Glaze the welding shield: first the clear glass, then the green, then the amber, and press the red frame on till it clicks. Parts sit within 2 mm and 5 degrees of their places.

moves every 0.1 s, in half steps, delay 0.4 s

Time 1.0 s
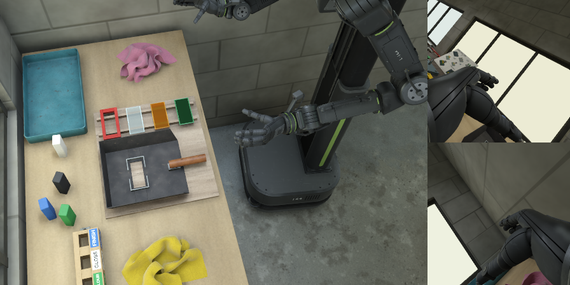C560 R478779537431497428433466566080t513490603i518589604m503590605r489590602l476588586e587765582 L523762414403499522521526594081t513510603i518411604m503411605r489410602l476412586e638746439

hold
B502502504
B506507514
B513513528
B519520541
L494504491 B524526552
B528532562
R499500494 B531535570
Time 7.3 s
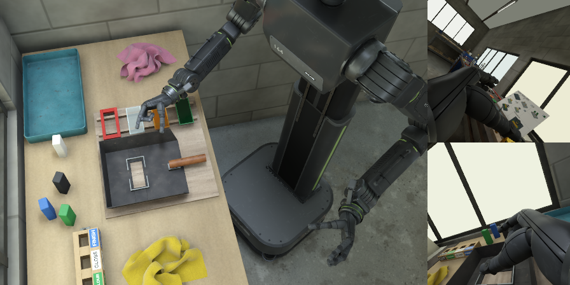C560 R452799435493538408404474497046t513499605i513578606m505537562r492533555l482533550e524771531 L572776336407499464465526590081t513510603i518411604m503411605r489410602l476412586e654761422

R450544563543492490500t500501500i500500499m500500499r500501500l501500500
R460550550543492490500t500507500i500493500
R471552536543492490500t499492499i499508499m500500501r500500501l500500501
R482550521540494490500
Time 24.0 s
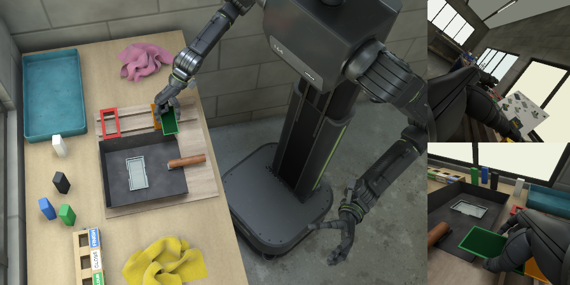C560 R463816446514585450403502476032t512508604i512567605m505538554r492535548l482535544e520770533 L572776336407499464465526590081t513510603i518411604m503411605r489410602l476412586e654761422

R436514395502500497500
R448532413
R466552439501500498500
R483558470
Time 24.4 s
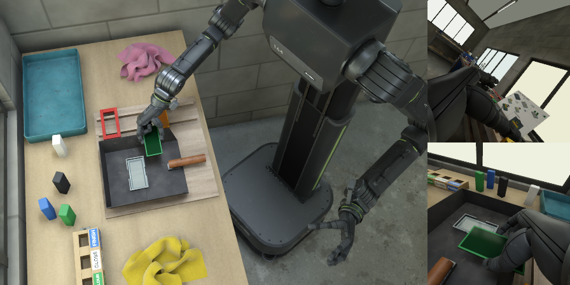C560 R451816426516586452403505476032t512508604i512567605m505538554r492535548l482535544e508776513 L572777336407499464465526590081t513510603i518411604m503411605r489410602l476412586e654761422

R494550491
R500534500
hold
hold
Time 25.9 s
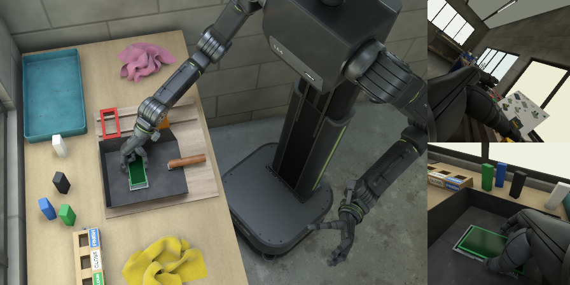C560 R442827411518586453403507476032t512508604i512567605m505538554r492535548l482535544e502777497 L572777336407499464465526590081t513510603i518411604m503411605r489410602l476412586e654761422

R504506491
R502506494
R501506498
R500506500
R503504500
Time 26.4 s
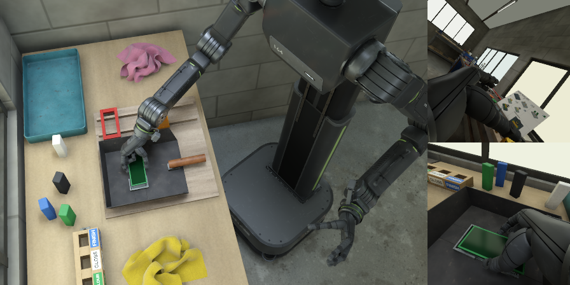C560 R443828410518586453403508476032t512508604i512567605m505538554r492535548l482535544e502777496 L572777336407499464465526590081t513510603i518411604m503411605r489410602l476412586e654761422

R501502498498500499500
R501502498496500499500e495496504
R499504502491500498500
R496502502
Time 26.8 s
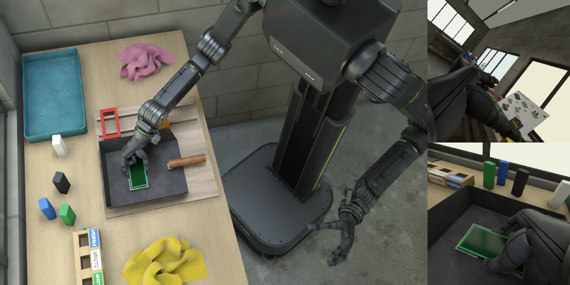C560 R443829409518586453403508476032t512508604i512567605m505538554r492535548l482535544e502777495 L572777336407499464465526590081t513510603i518411604m503411605r489410602l476412586e654761422

R496502502494500501500
R499502502497500508500
R502502501496500515500
R503504502496500515500
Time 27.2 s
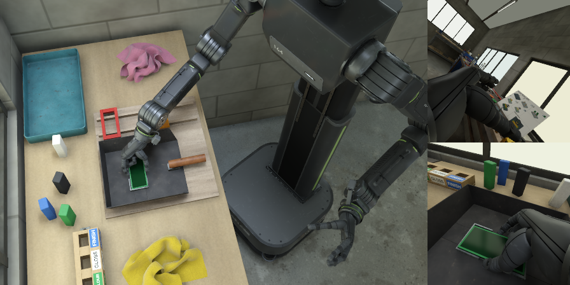C560 R443830409519585451403508476032t512508604i512567605m505538554r492535548l482535544e502777496 L572777336407499464465526590081t513510603i518411604m503411605r489410602l476412586e654761422

R505504504
hold
R502502501499500502500
hold
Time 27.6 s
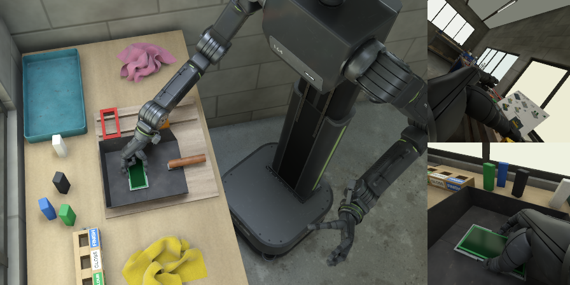C560 R442830409515585449403502476032t512508605i512567605m505538554r492535548l482535544e503778496 L572777336407499464465526590081t513510603i518411604m503411605r489410602l476412586e654761422

hold
hold
Rt500504500i501496500
Rt499500500i500499500
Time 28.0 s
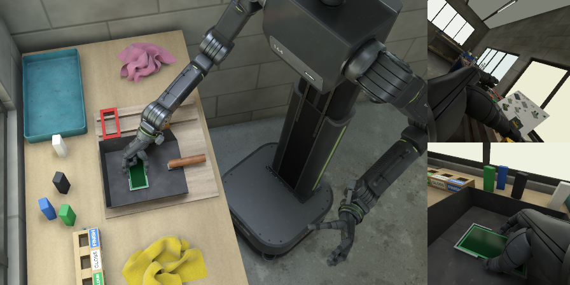C560 R443831409512584448403499476032t513508605i512567605m505538554r492535548l482535544e504778496 L572777336407499464465526590081t513510603i518411604m503411605r489410602l476412586e654761422

Rt500499500i500501500
Rt500498500i500502500
Rt500497500i500502500
Rt500496500i500502500
Rt499496500i500502500
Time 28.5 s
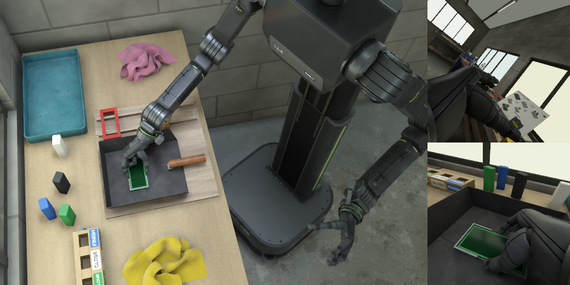C560 R443831409513584448403499476033t513507605i512568605m505538554r492535548l482535544e504778496 L572777336407499464465526590081t513510603i518411604m503411605r489410602l476412586e654761422

hold
R502490501t499495500i500505500m500499502r500500502l500500501
R502476501m500499504r500498503l500498502
R501452506t499498500m500500505r500499505l500498505
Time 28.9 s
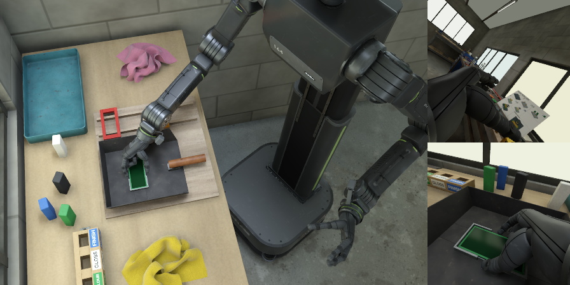C560 R443831409512584448403499476037t513504605i512571605m505538554r492535548l482535544e504778496 L572777336407499464465526590081t513510603i518411604m503411605r489410602l476412586e654761422

R502426514t500502500m500500505
R510420537t500504500i500499500m500500505r500500504l500500504
R518432569t500501500i500498500
R527456598t501506500i501492500m500499500r500501500l501500500
R531478616t500499500i500499500m500500501r500500501l501500501
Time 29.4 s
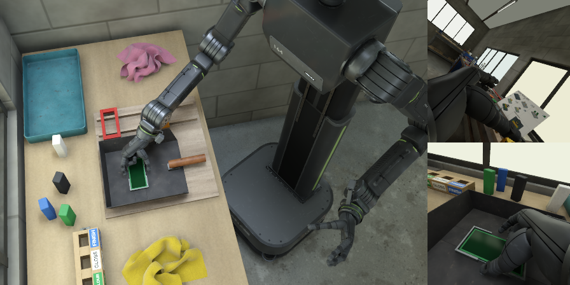C560 R443826409512584448403499476043t512500605i512576605m505537558r492533552l482533547e504778499 L572777336407499464465526590081t513510603i518411604m503411605r489410602l476412586e654761422

R533492622t500505500i500495500m500500499r500501500l501500500
R534498625t500499500i500504500m500500501r500500501l500500501
R534500625498500499500i500503500e530446617
R532500624t500499500
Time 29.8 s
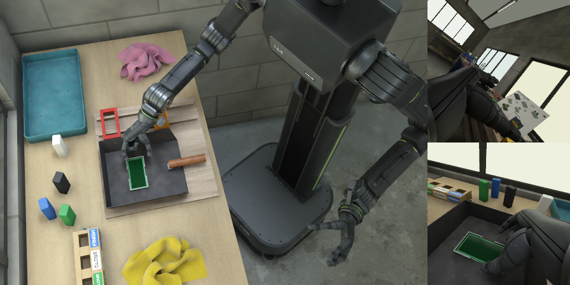C560 R446816421512585448403499476036t513504605i513571605m505536562r492534554l482533549e508776514 L572777336407499464465526590081t513510603i518411604m503411605r489410602l476412586e654761422

R533504620
R531508616
R527522598
R519538572
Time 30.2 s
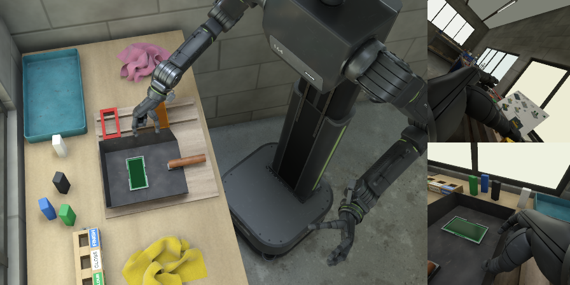C560 R451815442512584448403499476038t513505605i513574605m505536562r492534555l482533550e513767534 L572776336407499464465526590081t513510603i518411604m503411605r489410602l476412586e654761422

R512546541
R506542519
R501530506
hold
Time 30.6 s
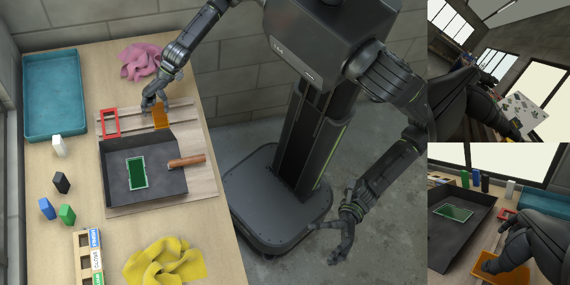C560 R456817461512584447403499476038t513505605i513574605m505536562r492534555l482533550e518758546 L572776337407499464465526590081t513510603i518411604m503411605r489410602l476412586e654761422

R500506500
hold
hold
hold
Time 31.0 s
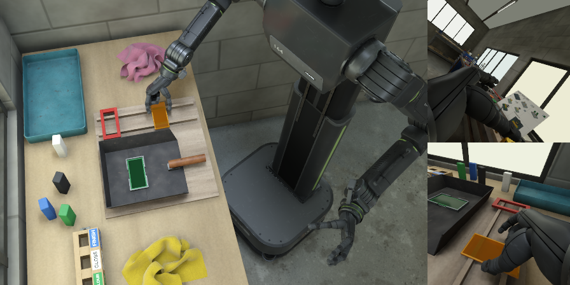C560 R457824465513584447403499476038t513505605i513574605m505536562r492534555l482533550e518758546 L572776337407499464465526590081t513510603i518411604m503411605r489410602l476412586e654761422

hold
R500500497
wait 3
R501510498
R501522498
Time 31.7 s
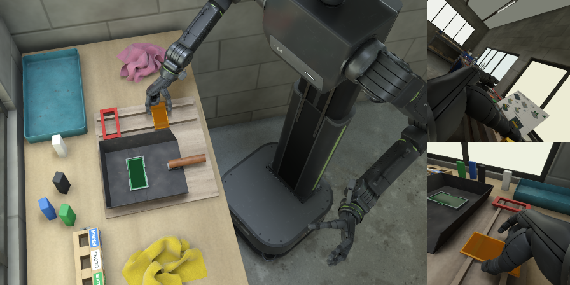C560 R457824465513584447403500476038t513505605i513574605m505536562r492534555l482533550e518758546 L572776337407499464465526590081t513510603i518411604m503411605r489410602l476412586e654761422

R500526500
R500524500
R500516500
R500510500501500498500t500502500i500498500
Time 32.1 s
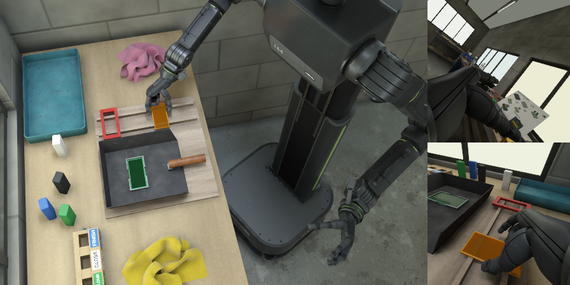C560 R457826464513584447403499476038t513505605i513574605m505536562r492534555l482533550e518759545 L572776337407499464465526590081t513510603i518411604m503411605r489410602l476412586e654761422

Rt500504500i500495500
R500502500
Rt500503500i500495500
Rt500503500i500497500
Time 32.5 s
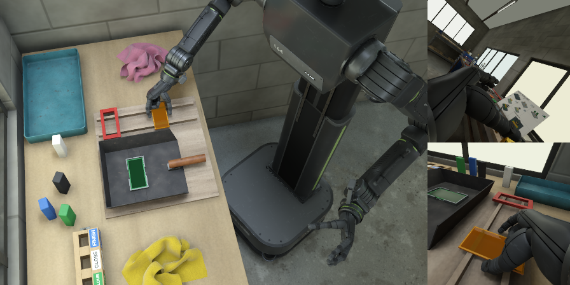C560 R457829465513584447403500476037t513505605i513574605m505536562r492534555l482533550e518760544 L572776337407499464465526590081t513510603i518411604m503411605r489410602l476412586e654761422

Rt500499500i500501500
Rt500503500i500496500m500500499l500500499
Rt501507500i501492500m500500497r500500497l500500498
hold
Rt500508499i500492499m500500497l501500498
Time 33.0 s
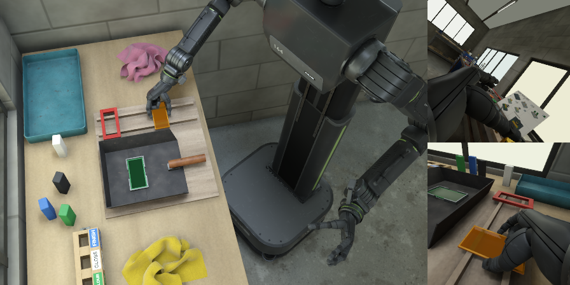C560 R457830465513584448403500476032t513508605i512569605m505536562r492534555l482533550e517760544 L572776337407499464465526590081t513510603i518411604m503411605r489410602l476412586e654761422

Rm500500497r500500498l501500498
R500492500i500493499r500500498
R500482500m500500497r500500498l500500498
R500464497
R500444493m500500498r500500498l500500498
R493432472
R486434442
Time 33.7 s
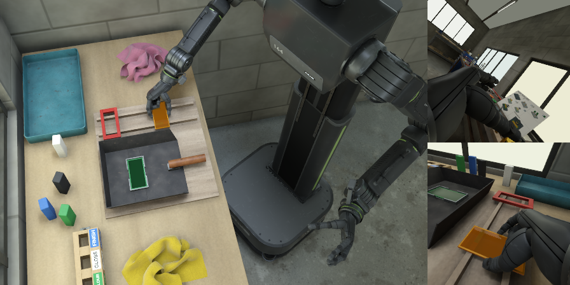C560 R457829465513584448403500476031t513509604i512568605m505536557r492534551l483533547e518760544 L572776337407499464465526590081t513510603i518411604m503411605r489410602l476412586e654761422

R477452410500500497500m500501499r499501499l500501499
R470472387501500496500
R465488376502500497500
R465494374502500497500
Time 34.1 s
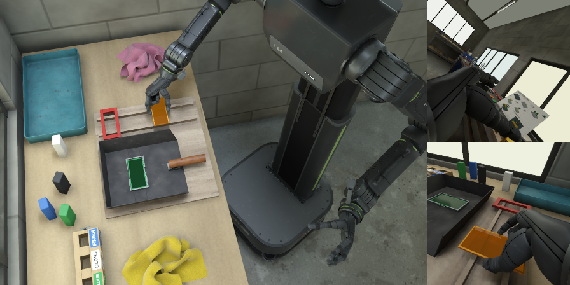C560 R456820462513584448403500476031t512509604i512568605m505536555r492534549l482533545e517759545 L572776337407499464465526590081t513510603i518411604m503411605r489410602l476412586e654761422

R466498372502500497500
R468498373502500497500e450538383
R468504376502500497500
R469516384504500498500
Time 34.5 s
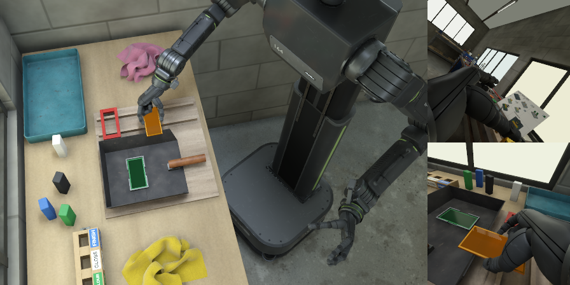C560 R451815444515584449403502476031t512509604i512568605m505537554r491535549l482534544e511769530 L572776336407499464465526590081t513510603i518411604m503411605r489410602l476412586e654761422

R475532404504500498500
R485550436502500497500
R492556467
R498550489
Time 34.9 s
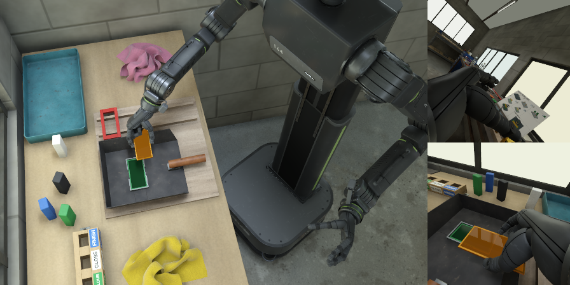C560 R446816422517585450403505476031t512509604i512568605m505537554r491535549l482534544e503775509 L572777336407499464465526590081t513510603i518411604m503411605r489410602l476412586e654761422

R500532500
hold
R502506504
hold
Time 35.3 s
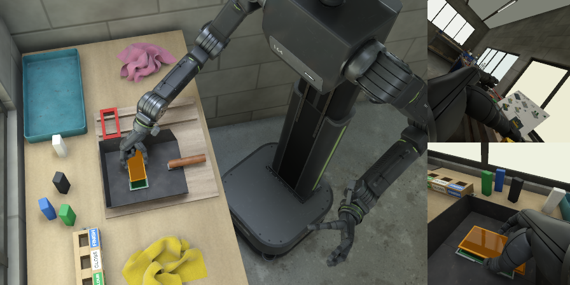C560 R443824411518585451403507476031t512509604i512568605m505537554r491535549l482534544e501776499 L572777336407499464465526590081t513510603i518411604m503411605r489410602l476412586e654761422

hold
hold
hold
hold
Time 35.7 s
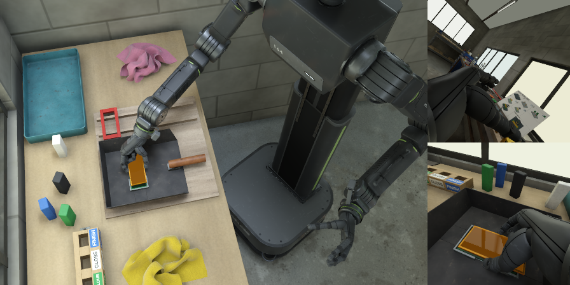C560 R443827411518585451403507476031t512509604i512568605m505537554r491535549l482534544e501777498 L572777336407499464465526590081t513510603i518411604m503411605r489410602l476412586e654761422

R500498503
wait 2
R502500497503500500500
R504502491
R504504491
R502506494501500498500
R502508497
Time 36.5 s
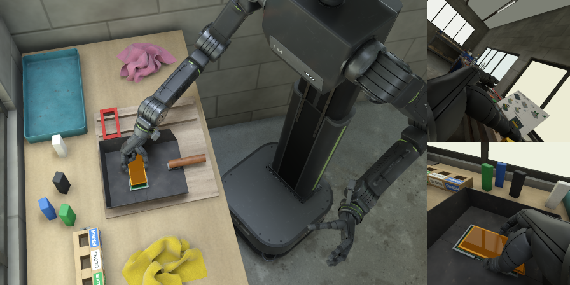C560 R443827411518586452403507476031t512509604i512568605m505537554r491535549l482534544e501777498 L572777336407499464465526590081t513510603i518411604m503411605r489410602l476412586e654761422

R501506498
R503504500
R501502498
R501502498496500499500
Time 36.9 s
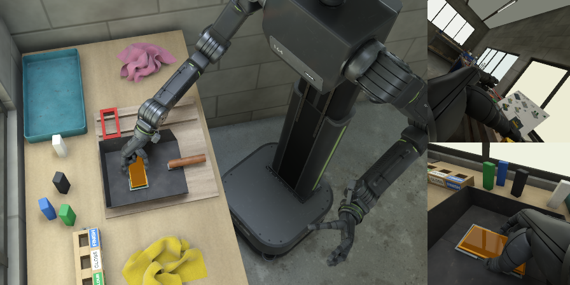C560 R443829409519586453403508476031t512509604i512568605m505537554r491535549l482534544e501777496 L572777336407499464465526590081t513510603i518411604m503411605r489410602l476412586e654761422

R499504502491500498500
R498502503
R496502502494500501500
R499502502496500509500
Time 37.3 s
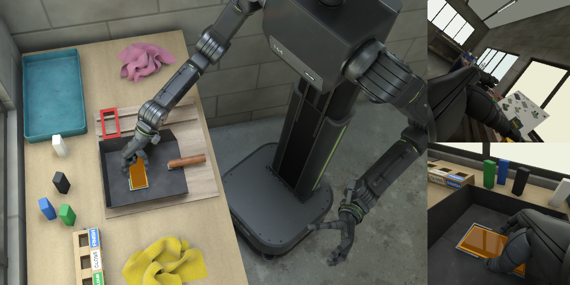C560 R443829409519586452403508476031t512509604i512568605m505537554r491535549l482534544e501777496 L572777336407499464465526590081t513510603i518411604m503411605r489410602l476412586e654761422

R502504501496500515500
R503504502496500515500
R503502502
hold
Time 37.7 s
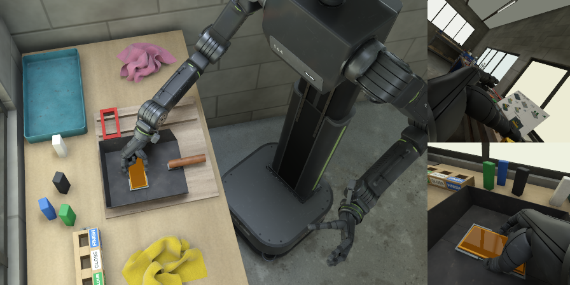C560 R443830409518584449403507476031t512509604i512568605m505537554r491535549l482534544e501777496 L572777336407499464465526590081t513510603i518411604m503411605r489410602l476412586e654761422

R502500501499500502500
hold
hold
hold
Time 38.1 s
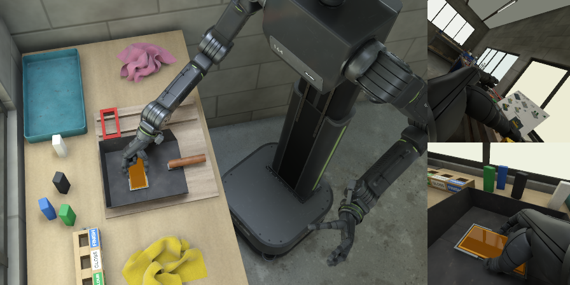C560 R443831409513584448403500476031t512509604i512568605m505537554r491535549l482534544e504778497 L572777336407499464465526590081t513510603i518411604m503411605r489410602l476412586e654761422

Rt500504500i501496500
Rt500499500i500499500
Ri500501500
Rt500498500i500502500
Rt500498500i500503500
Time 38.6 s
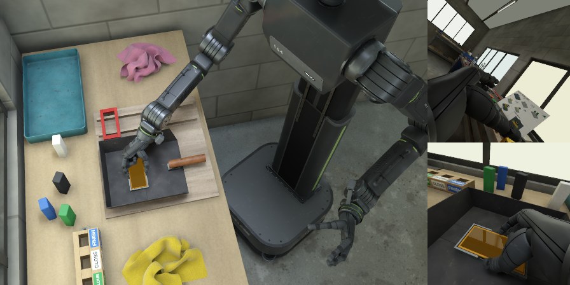C560 R443831409513584447403500476031t512509604i512568605m505537554r491535549l482534544e504778497 L572777336407499464465526590081t513510603i518411604m503411605r489410602l476412586e654761422

Rt500497500i500503500
Rt500498500i500503500m500500502r500500501l500500501
Rt500499500m500499504r500499504l500499503
R500490503t500498500i500503500m500499506r500500503
R500474503m500500505r500500502
R497448508m500500504r500500502l500500501
R490420517l500500501
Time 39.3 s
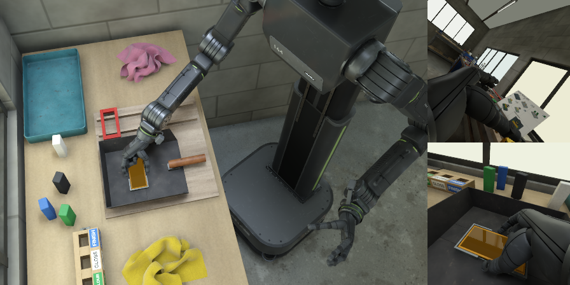C560 R443831409513584447403500476037t512505604i512573605m505537556r491534550l482534545e504778497 L572777336407499464465526590081t513510603i518411604m503411605r489410602l476412586e654761422

R477418540t500497500i500504500
R460436570502500501500r500500502l501500501
R444464595l501500501
R436484609r500500502l501500501e455454584
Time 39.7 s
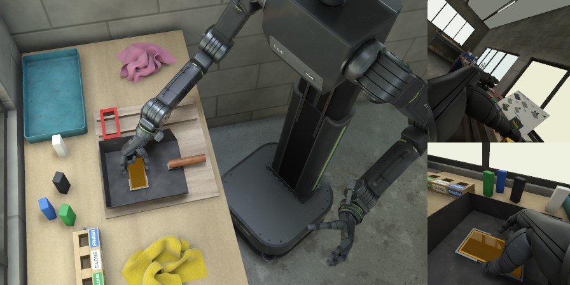C560 R442824410513584447403500476040t512503604i512575605m505537562r491534553l482533547e503777499 L572777336407499464465526590081t513510603i518411604m503411605r489410602l476412586e654761422

R431492616503500500500l500500502e455448584
R431496616
R432500614503500500500
R433502612
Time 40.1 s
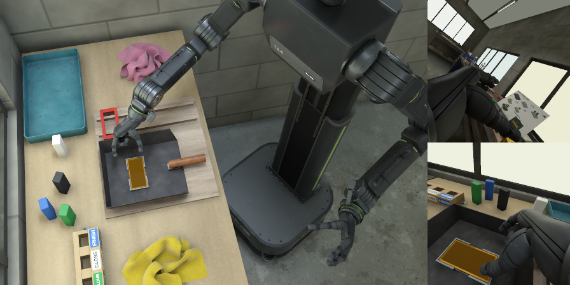C560 R434815424512585448403499476045t512500604i512579605m505537562r491534555l482533549e498772511 L572777336407499464465526590081t513510603i518411604m503411605r489410602l476412586e654761422

R443512600
R454528578503500500500
R472538551
R485538526
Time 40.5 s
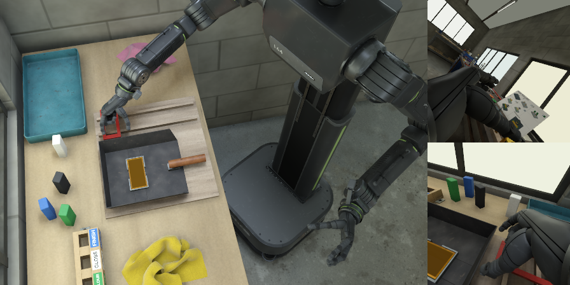C560 R422815443513585449403500476045t512500604i512579605m505537562r491534555l482533550e491763524 L572776336407499464465526590081t513510603i518411604m503411605r489410602l476412586e654761422

R496528509502500501500
hold
R503506500
hold
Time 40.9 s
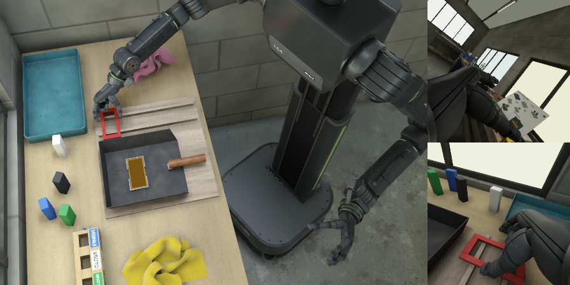C560 R416821454513586450403501476045t512500604i512579605m505537562r491534555l482533550e487759526 L572776337407499464465526590081t513510603i518411604m503411605r489410602l476412586e654761422

hold
hold
hold
hold
